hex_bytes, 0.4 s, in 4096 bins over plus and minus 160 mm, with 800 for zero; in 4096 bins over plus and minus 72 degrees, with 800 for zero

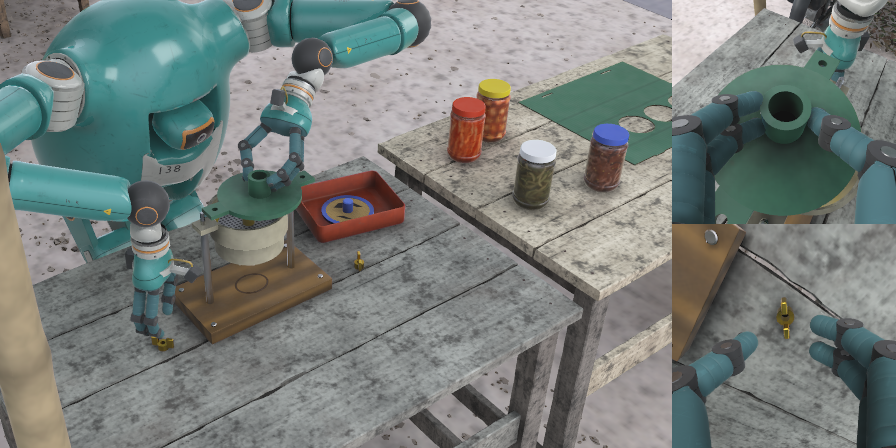R -288 1044 1177, -1 100 0, -27 0 -96, 40, tips 0 -29 145, 12 28 147, -12 28 147. L -116 845 1312, -35 57 -75, -91 -1 42, 31, tips 0 25 145, 12 -23 147, -12 -22 147. Base. Camera 1110, 1 58 81, 100 -1 0

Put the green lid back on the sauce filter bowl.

7FF7FF87B800800800ADF800800800800800800800800800800800800800800800DF2800800800800800800800800800800800800
